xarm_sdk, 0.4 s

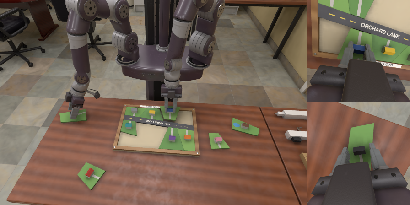R 341 -431 36, 23 -41 -88, -87 -49 0, 52. L 305 52 57, 35 1 -94, 0 -100 -1, 28. Base. Camera 897 24 725, -69 -6 -73, -8 100 -1
right.set_servo_cartesian([341.4, -431.2, 35.5, 179.8, -28.4, -60.3])
right.set_gripper_position(470)
left.set_servo_cartesian([304.7, 52.2, 57.4, -179.3, -20.4, -0.5])
left.set_gripper_position(252)
base.move(0.0, 0.0, 0.0)

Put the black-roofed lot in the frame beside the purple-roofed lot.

right.set_servo_cartesian([342.9, -434.3, 28.5, 179.7, -28.3, -60.2])
right.set_gripper_position(1)
left.set_servo_cartesian([304.5, 52.4, 57.5, -179.3, -20.4, -0.5])
left.set_gripper_position(163)
base.move(-0.1, 0.2, 0.0)
